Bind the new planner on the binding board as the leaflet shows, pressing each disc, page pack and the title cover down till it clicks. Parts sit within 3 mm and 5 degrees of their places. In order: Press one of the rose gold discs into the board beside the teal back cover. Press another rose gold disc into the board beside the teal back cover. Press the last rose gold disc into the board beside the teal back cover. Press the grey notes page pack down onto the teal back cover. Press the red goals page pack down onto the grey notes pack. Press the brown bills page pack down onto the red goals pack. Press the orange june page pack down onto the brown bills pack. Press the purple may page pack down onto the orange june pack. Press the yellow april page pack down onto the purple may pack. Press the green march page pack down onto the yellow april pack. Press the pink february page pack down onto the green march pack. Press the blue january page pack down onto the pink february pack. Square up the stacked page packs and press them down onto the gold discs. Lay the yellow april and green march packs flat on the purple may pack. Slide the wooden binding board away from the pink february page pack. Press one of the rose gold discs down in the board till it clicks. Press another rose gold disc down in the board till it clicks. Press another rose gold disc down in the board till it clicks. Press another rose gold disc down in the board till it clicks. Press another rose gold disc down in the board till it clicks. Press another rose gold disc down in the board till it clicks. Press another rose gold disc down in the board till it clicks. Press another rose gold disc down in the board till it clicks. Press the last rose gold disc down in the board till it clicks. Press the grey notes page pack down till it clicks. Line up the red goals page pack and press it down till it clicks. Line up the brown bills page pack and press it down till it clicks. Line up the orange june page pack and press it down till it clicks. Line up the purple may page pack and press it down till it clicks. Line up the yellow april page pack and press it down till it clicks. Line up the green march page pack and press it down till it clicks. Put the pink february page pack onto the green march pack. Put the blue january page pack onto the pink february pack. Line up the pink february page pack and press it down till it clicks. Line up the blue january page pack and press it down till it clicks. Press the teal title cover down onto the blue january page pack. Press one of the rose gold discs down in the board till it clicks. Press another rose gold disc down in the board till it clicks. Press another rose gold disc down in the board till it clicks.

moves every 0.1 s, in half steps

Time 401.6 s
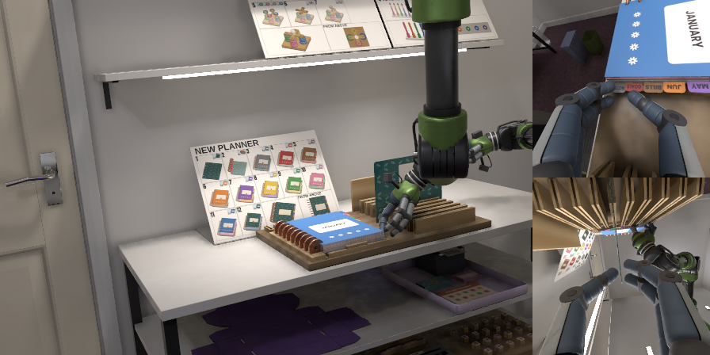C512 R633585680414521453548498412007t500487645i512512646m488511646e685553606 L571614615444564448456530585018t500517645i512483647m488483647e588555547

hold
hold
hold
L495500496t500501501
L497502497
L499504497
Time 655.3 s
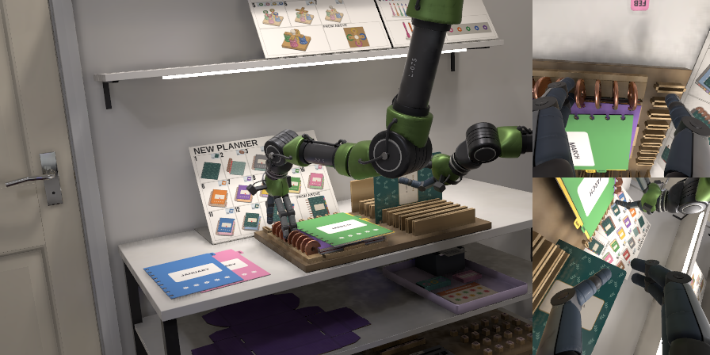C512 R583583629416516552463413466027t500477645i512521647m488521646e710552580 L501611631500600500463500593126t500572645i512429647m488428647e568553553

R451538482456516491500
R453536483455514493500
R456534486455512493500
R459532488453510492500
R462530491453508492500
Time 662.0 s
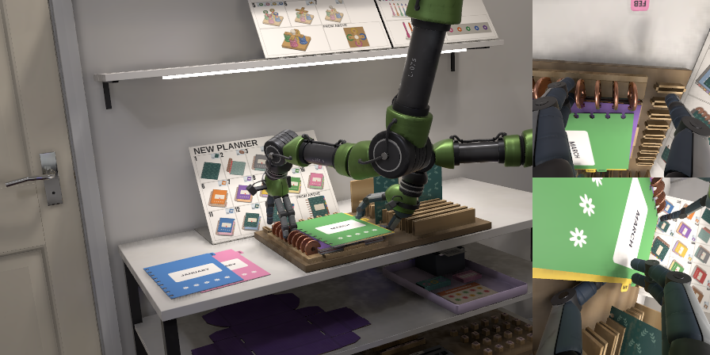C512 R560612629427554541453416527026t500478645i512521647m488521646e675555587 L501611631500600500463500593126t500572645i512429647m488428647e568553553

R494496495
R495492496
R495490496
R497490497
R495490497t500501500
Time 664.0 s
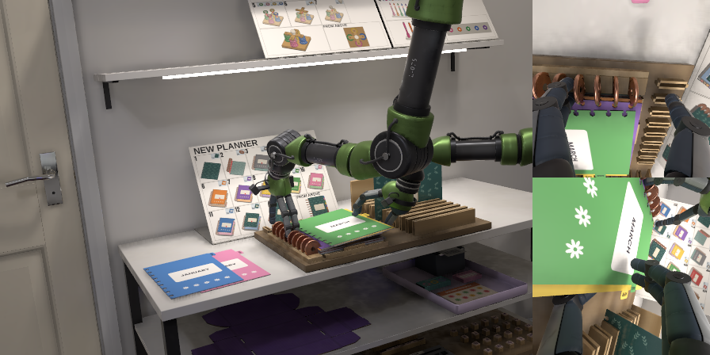C512 R558610628427554541453416527024t500480645i512521647m488521646e673555587 L503612632500600500464500593126t500572645i512429647m488429646e569553553

Rt500501500
Rt500500499
hold
hold
Rt500501500
L504498500
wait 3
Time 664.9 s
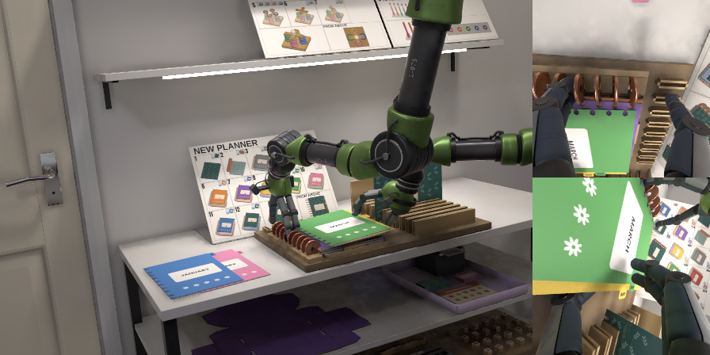C512 R558610628427554541453416527027t500477645i512521647m488521646e673555587 L503612632500600500464500593126t500572645i512429647m488429646e569553553

L495498496
L490498493
L490500493
L497502497
L504500500
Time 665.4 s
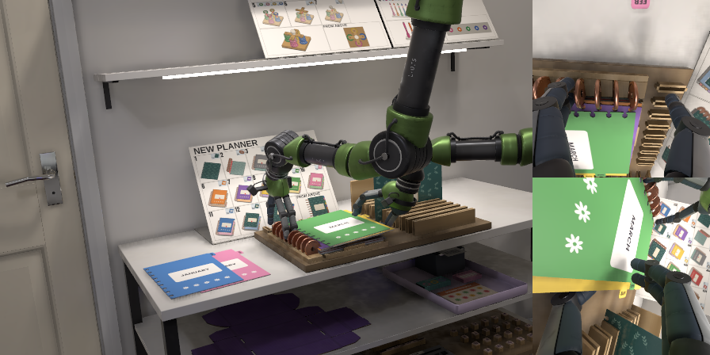C512 R558610628427554541453416527027t500477645i512521647m488521646e673555587 L501612631500600500463500593126t500572645i512429647m488429646e568553553

L510498502
L512498503
L512498503
Rt500503500 L510498502
Lm500499500
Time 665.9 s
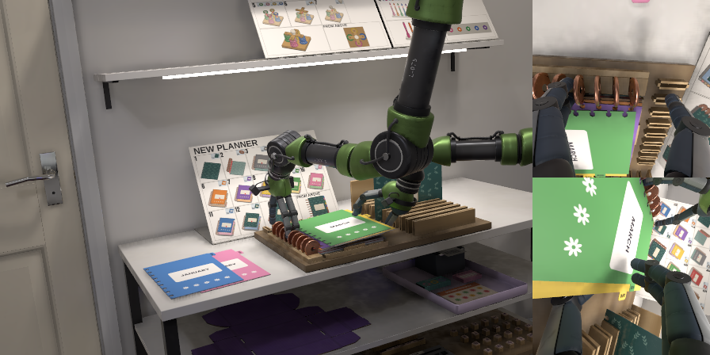C512 R558610628427554541453416527027t500477646i512521647m488521646e673555587 L503612632500600500464500593126t500572645i512429647m488429647e569553553

hold
hold
R503500499 L499496497
R503502499 L495496496
R504504500 L491494496
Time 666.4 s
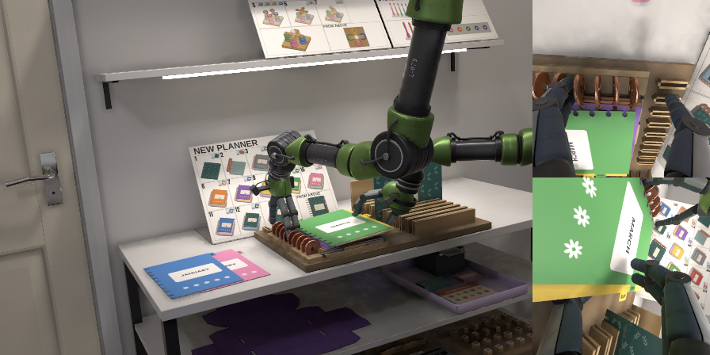C512 R558610628427554541453416527026t500478646i512521647m488521646e673555587 L503612632500600500464500593126t500572645i512429647m488428647e569553553

R506506501t500501499 L489494495
R508506502 L489490495
R508506502 L492484494
R508506502 L497472497
R508506502 L500464500
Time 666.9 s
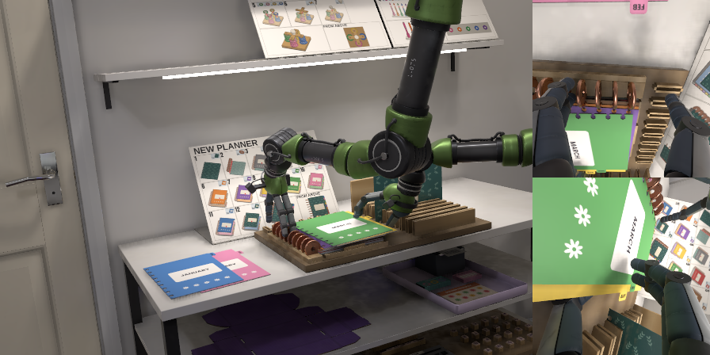C512 R559611628427554541453416527025t500479645i512521647m488521646e674555587 L500610631500600500463500593126t500572645i512429647m488428647e568553553

R513506501 L500458500
R517504501t500498500 L500456500
R527502499 L501460498
R532498497t500499500 L503466497
R539498492 L503478497
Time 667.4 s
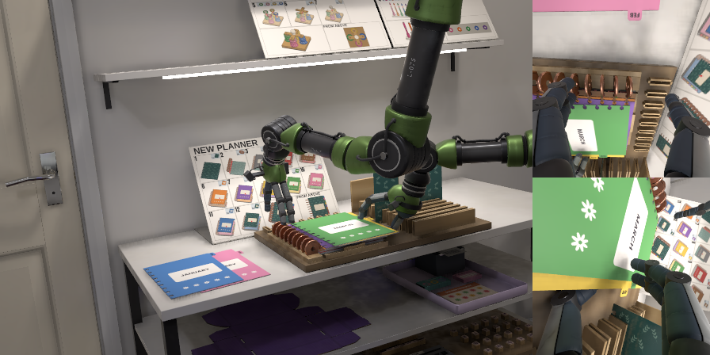C512 R562612629427554541453416527026t500478645i512521647m488521646e677556586 L500601631500600500463500593126t500572645i512429647m488428647e568552553

R540498490
R536498488
R529498489
R519498493
hold
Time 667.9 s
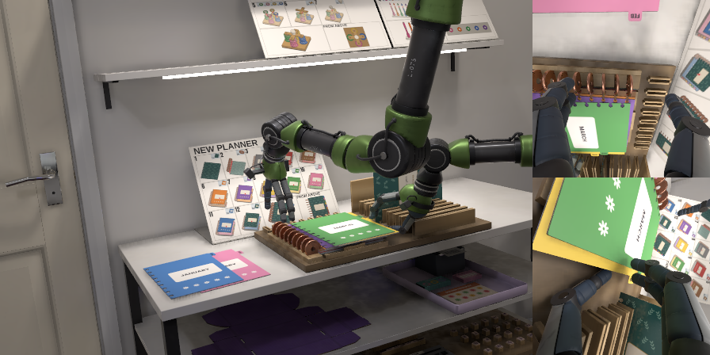C512 R569612627427554541453416527026t500478645i512521647m488521646e684556584 L500600631500600500463500593126t500572645i512429647m488428647e568552553

Rt500500501
R505500498
hold
Rt500499500 L503498497t500495500i500504500m500504500
L508498488t500487500i500512500m500512500
L513498477t500487500m500512500
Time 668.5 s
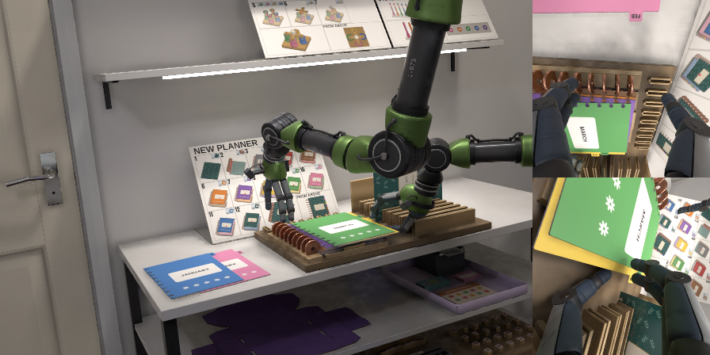C512 R569612626427554541453416527026t500478646i512521647m488521646e684556584 L501600630500600500463500593110t500564646i512437647m488436647e568553553

L519498469t500488500i500511500m500511500
L521498464498498499500t500488500i500511500m500511500
L521498464t500488500i500511500m500511500
L519498464t500488500i500511500m500511500
L520498467t500488500i500511500m500511500
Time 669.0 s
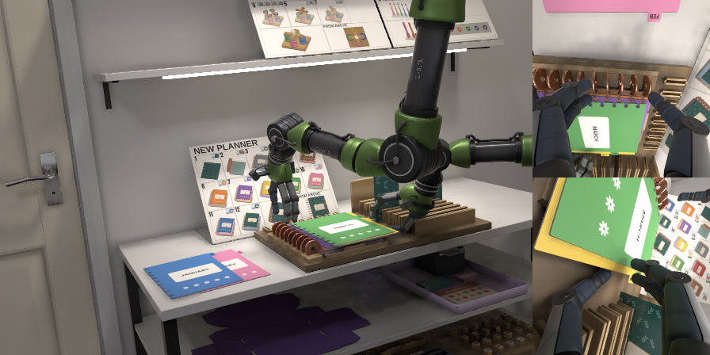C512 R569612626427554541453416527026t500478646i512521647m488521646e684556584 L504600622501600500463501593076t500546645i512453647m488452647e572554548

L520498465498500499500t500488500i500511500m500512500
L520498465t500488500i500512500m500512500
L519498464t500488500i500512500m500512500
L519498464t500488500i500512500m500512500
L519498464497498501500t500488500i500512500m500512500
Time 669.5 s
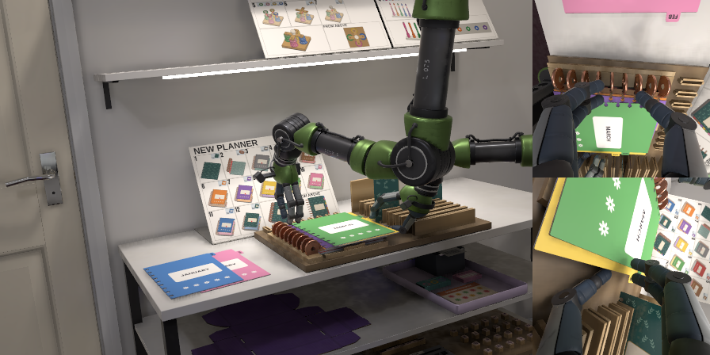C512 R569612626427554541453416527026t500478646i512521647m488521646e684556584 L508600615501600499463501593040t500527646i512470647m488470647e577555543

L520498465t500488500i500513500m500513500
L520498465t500488500i500513500m500513500
L520498465t500495500i500512500m500512500
L520498465498500499500t500495500i500506500m500506500
L520498465t500497499i500503499m500503499
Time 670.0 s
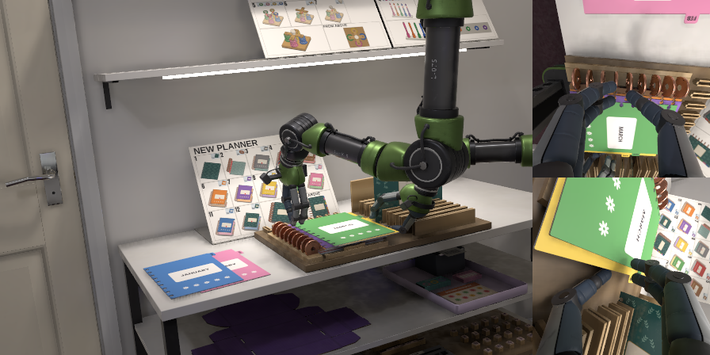C512 R569612626427554541453416527026t500478646i512521647m488521646e684556584 L512600608501600498462503592013t500515646i512485647m488485647e583556538

L520500465498498499500t500489496i500507497m500507497
L519498464t500499500i500502500m500502500
L519498464t500502501
L518498466498500499500
L520500465
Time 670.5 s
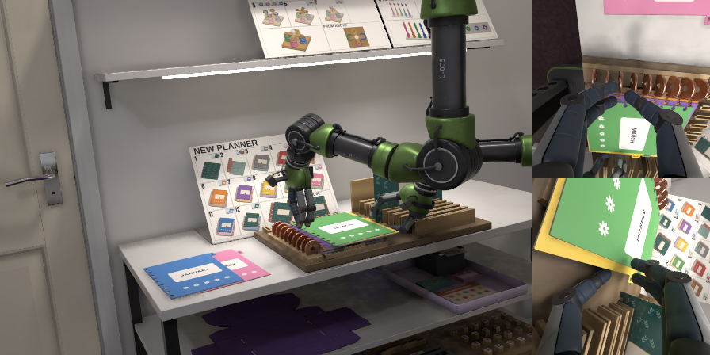C512 R569612626427554541453416527026t500478646i512521647m488521646e684556584 L515600600501600497461503592009t500513645i512488647m488487647e588556533

L520498467
L520498465498498499500
L520498465
Rt500500499 L520498465
L520498465
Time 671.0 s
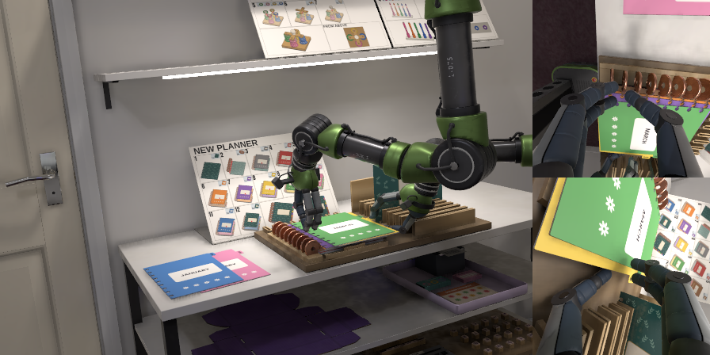C512 R569612626427554541453416527026t500478645i512521647m488521646e684556584 L519600593502600496460504592009t500514645i512487647m488487647e594555529

L518498466
Rt500499500 L514502475
L508504488
Rt500499501 L504506495
L503506499
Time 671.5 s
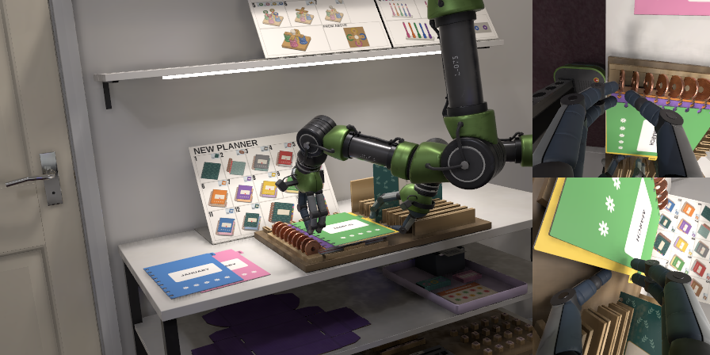C512 R569612626427554541453416527026t500478645i512521647m488521646e684556584 L521601589502600496460505592009t500514645i512487647m488487647e597555527

L503506499
L503506499
L503506499
L503506499
L503508499
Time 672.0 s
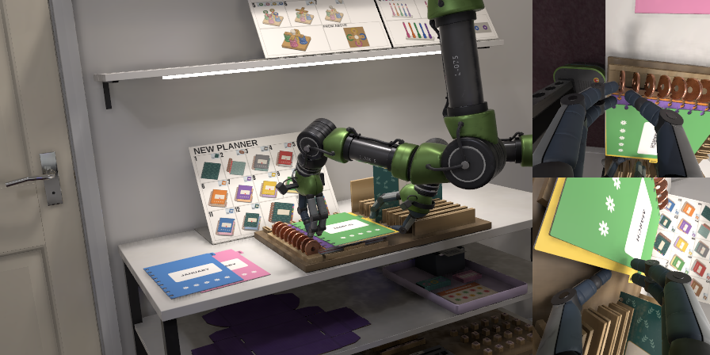C512 R569612626427554541453416527027t500477646i512521647m488521646e684556584 L521603589502600496460505592009t500514645i512487647m488487647e598555527

L503506499
L503504499
hold
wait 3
L500500500498500499500t500498499i500503499m500502499
L500502500t500491496i500508497m500507497
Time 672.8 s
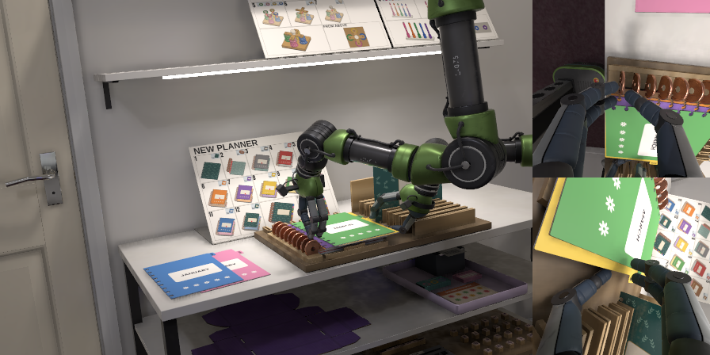C512 R569612626427554541453416527027t500478646i512521647m488521646e684556584 L521604589502600496460505592009t500513645i512488647m488488647e598555527

L500504500t500497499i500503499m500503499
L503504499t500492496i500507497m500507497
L503504499t500487494i500511496m500511496
L503504499t500502501i500499501m500499501
Lt500503502i500498501m500498501
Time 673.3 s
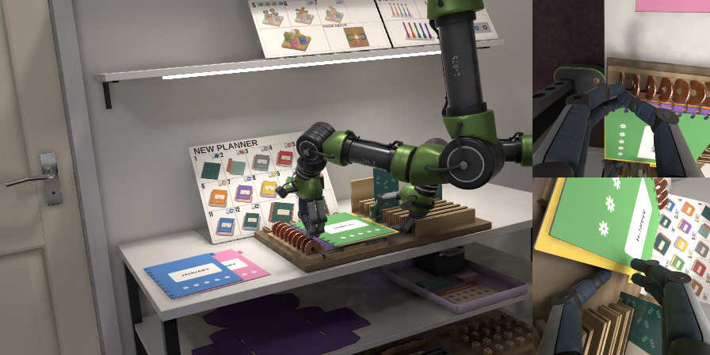C512 R569612626427554541453416527027t500478646i512521647m488521646e684556584 L521605590503600495460506592000t500504641i512496644m488495644e597555527

Lt500507504i500494502m500495502
Lm500496502
hold
hold
L503498497510498507500t500503500i500497500m500497500
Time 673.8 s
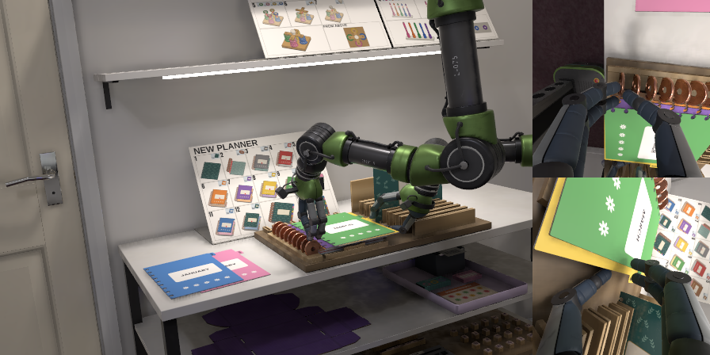C512 R569612626427554541453416527027t500478646i512521647m488521646e684556584 L521605590502600495460505592004t500511645i512490646m488490647e597555527

L502500496519498511500
L503500495519498511500t500502500
L502500496
hold
L501502498
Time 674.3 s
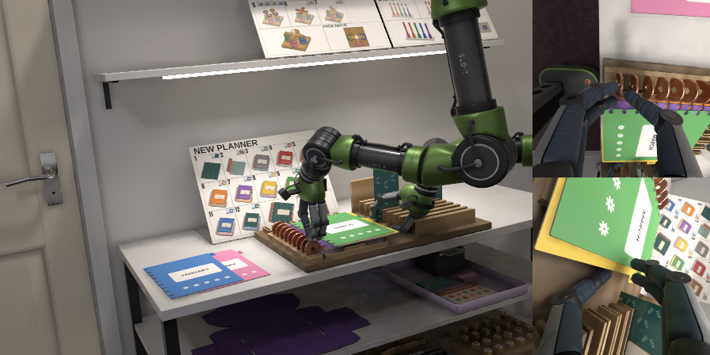C512 R569612626427554541453416527026t500478646i512521647m488521646e684556584 L520606589497600504459495591009t500513645i512488646m488488646e602554525

hold
L503502499
hold
hold
hold
Rt500500499
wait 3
Rt500500501 L501502498
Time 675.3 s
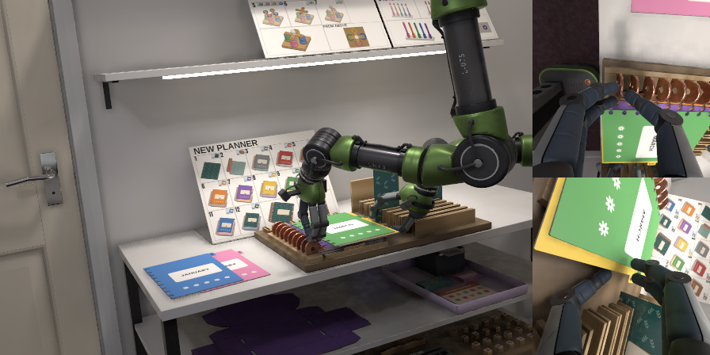C512 R569612626427554541453416527026t500478645i512521647m488521646e684556584 L520606589497600504459495591009t500513645i512488646m488488646e602554525

Rt500499501 L501506498503502499500
L500508500
L502508501
L503506499500500500500
L503506499
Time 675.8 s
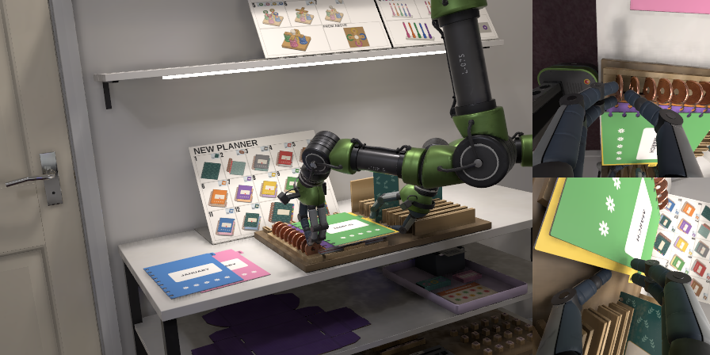C512 R569612626427554541453416527026t500478646i512521647m488521646e684556584 L520608589498600505460494591009t500513645i512488646m488488646e602554525

hold
hold
hold
Lt500496500i500503500m500504500
Li500504500m500505500
Lt500495500
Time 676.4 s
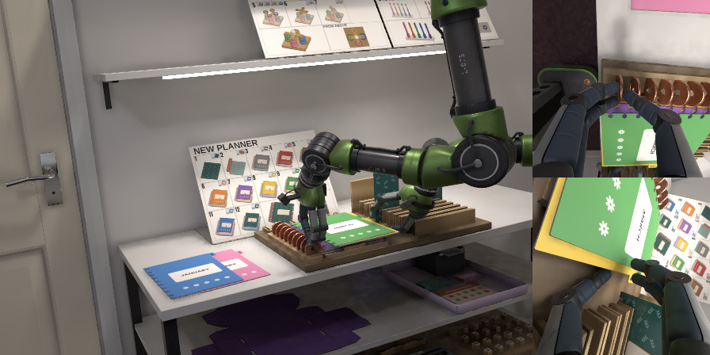C512 R569612626427554541453416527026t500478646i512521647m488521646e684556584 L520608589498600505460494591004t500511645i512489646m488490647e602554525

Lt500500501i500504500m500501500
Lt500495498i500503499m500504498
Lt500484491i500511495m500513494
Lt500473483i500519490m500521489
Lt500472482i500522488m500523488
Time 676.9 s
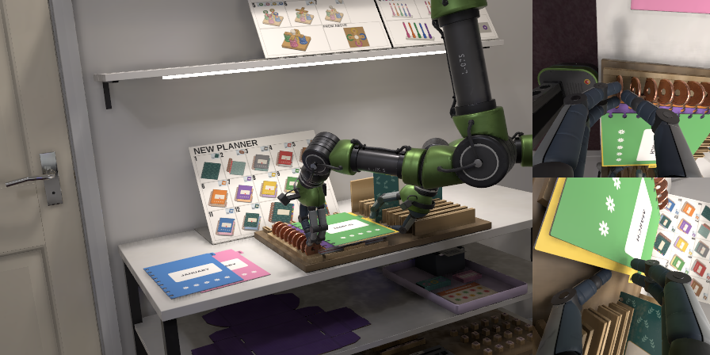C512 R569612626427554541453416527026t500478646i512521647m488521646e684556584 L520608589498600505460494591000t500508644i512492646m488492646e602554525

Lt500474483
Lt500478487i500520490m500521490
L502500501t500481490i500517492m500518492
Lt500485492i500514493m500515493
Lt500489495i500510495m500512495
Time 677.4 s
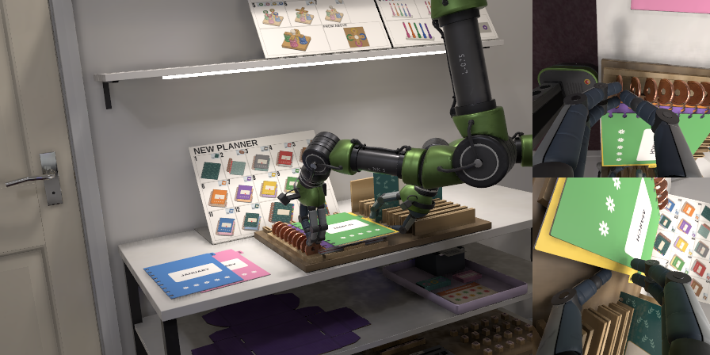C512 R569612626427554541453416527026t500478646i512521647m488521646e684556584 L520608589498600505460494591000t500507644i512492646m488492646e602554525

Lt500493497i500507497m500509496
Lt500497499i500504498m500505498
Lt500498500i500503499m500504499
hold
hold
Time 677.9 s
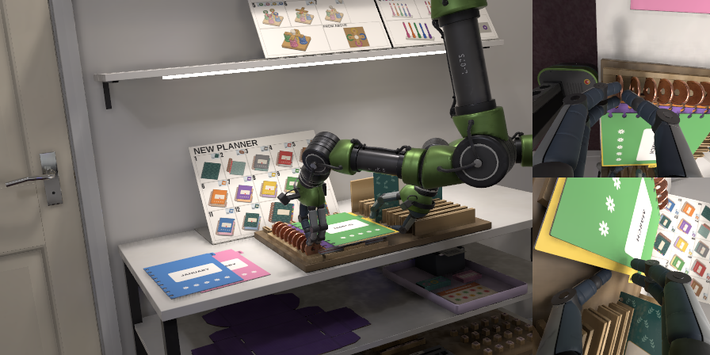C512 R569612626427554541453416527026t500478646i512521647m488521646e684556584 L520608590498600505460494591001t500509645i512491646m488491647e602554525

Li500503499m500504498
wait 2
L503498497
L503496497
L503494499
L501494498
hold
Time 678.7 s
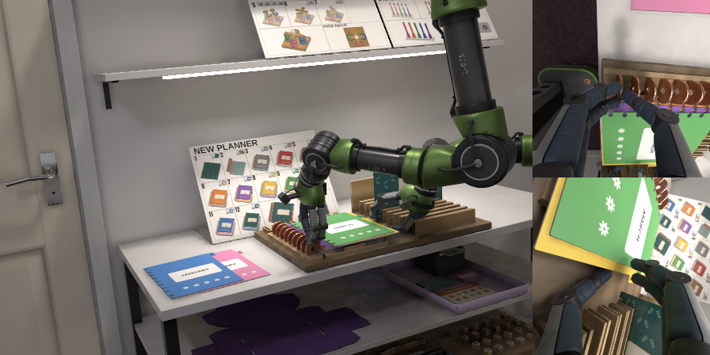C512 R569612626427554541453416527026t500478646i512521647m488521646e684556584 L520608589498600505460494591000t500509645i512492646m488492646e602554525

L501496498t500496498
Lm500503499
hold
Lt500497499
L503498499498500499500
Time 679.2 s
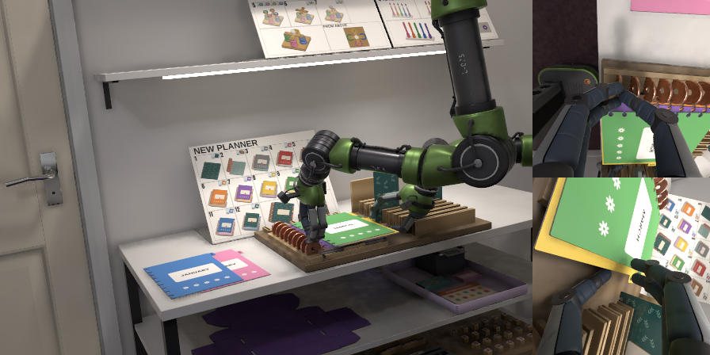C512 R569612626427554541453416527026t500478646i512521647m488521646e684556584 L520607589498600505460494591000t500506644i512494645m488494645e602554525

L504496502495500497500t500501500i500499500m500499500
L504492502489500495500t500505501i500496501m500497501
L504490502t500507501i500494501m500494501
Lt500506501
L503494499t500504501
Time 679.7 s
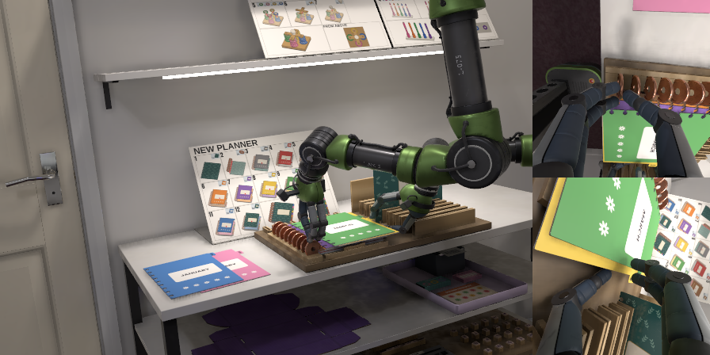C512 R569612626427554541453416527026t500478646i512521647m488521646e684556584 L521606589500600500460500592006t500512645i512489646m488489646e600554526

L503496499
hold
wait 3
L503500499
L503502499
hold
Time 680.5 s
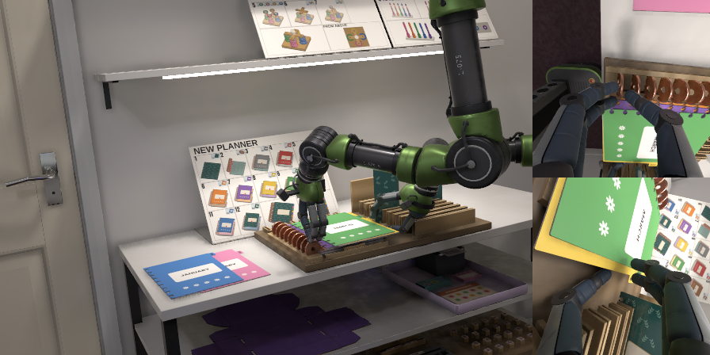C512 R569612626427554541453416527026t500478646i512521647m488521646e684556584 L521606589500600500460500592009t500513645i512488646m488488646e600554526

Rt500499500
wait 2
L501504498499500502500
L501508498
L501512498
L501512498
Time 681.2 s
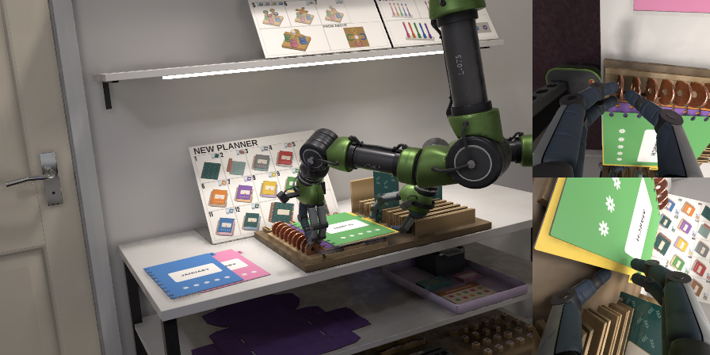C512 R569612626427554541453416527027t500477646i512521647m488521646e684556584 L520608589500600500460500592009t500513645i512488646m488488646e600554526

L501510498
L501508498
hold
Rt500501500
L502502501
hold
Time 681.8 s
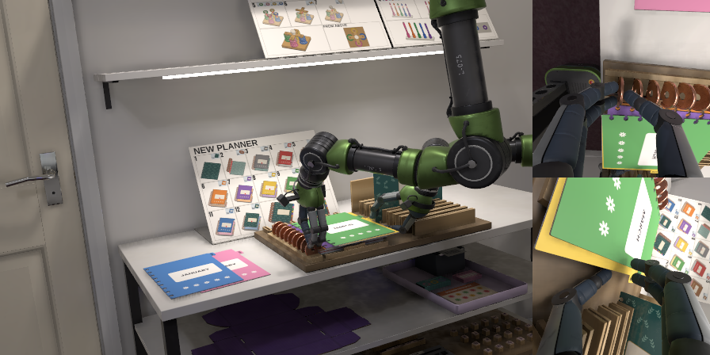C512 R569612626427554541453416527026t500478645i512521647m488521646e684556584 L520610589500600500460500592007t500512645i512488646m488488646e600554526

Lt500502501
Rt500499500 Lt500503501
hold
Lt500504501
Rt500499500 Lt500503501
Lt500497501i500504500m500505500
Rt500499500 L503500499
Lt500496500i500504500m500505500
Lt500499500i500501500m500501500
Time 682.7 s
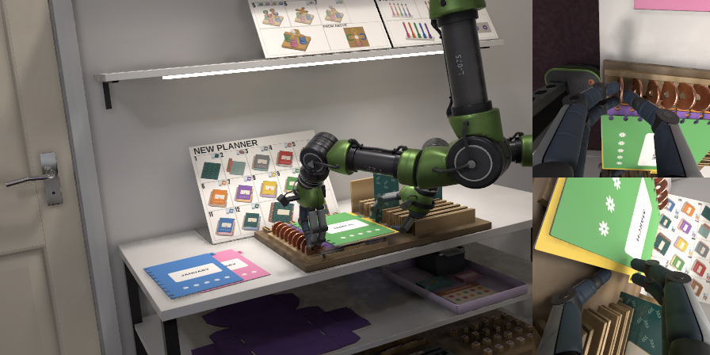C512 R569612626427554541453416527026t500478645i512521647m488521646e684556584 L520610589500600500460500592003t500510646i512490647m488490647e600554526

Lt500488494i500509496m500510496
Lt500477486i500518491m500518490
Lt500471481i500523488m500524487
Lt500473482
Lt500474483m500524487
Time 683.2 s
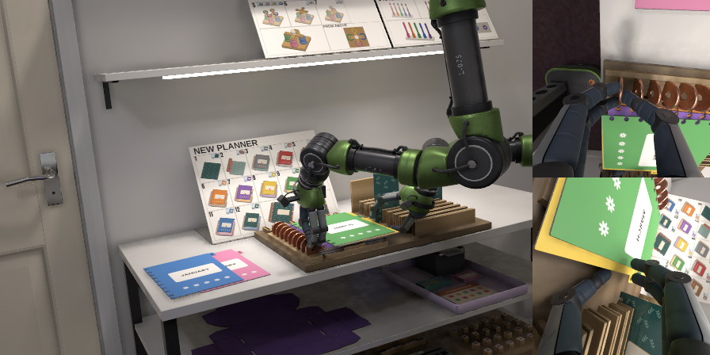C512 R569612626427554541453416527027t500477645i512521647m488521646e684556584 L521610589500600500460500592000t500507644i512491646m488491646e600554526

Lt500474484i500523488
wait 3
L503496499
hold
L503494499
L503494499
